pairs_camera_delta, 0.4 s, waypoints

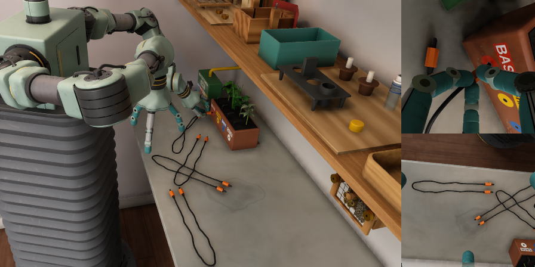R -131 -4 1095, -7 83 56, 12 -55 83, 142, tips 0 -82 147, 71 41 147, -71 41 147. L 15 -101 1795, 55 51 67, 73 -67 -9, 8, tips 0 19 146, 4 1 141, -13 -2 145. Base. Camera 1765, 7 -83 -56

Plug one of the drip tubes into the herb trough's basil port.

R: position x=+0 y=+0 z=+0 rotation rx=+0.1 ry=+0.0 rz=+0.0 | L: position x=+16 y=-6 z=-1 rotation rx=+1.8 ry=+3.7 rz=-5.2 grip=-1 thumb thumb_x=+0 thumb_y=+0 thumb_z=+0 index index_x=-17 index_y=+3 index_z=-12 middle middle_x=+15 middle_y=+1 middle_z=-6 | base forward=+0 left=+0 turn_left=+0.0
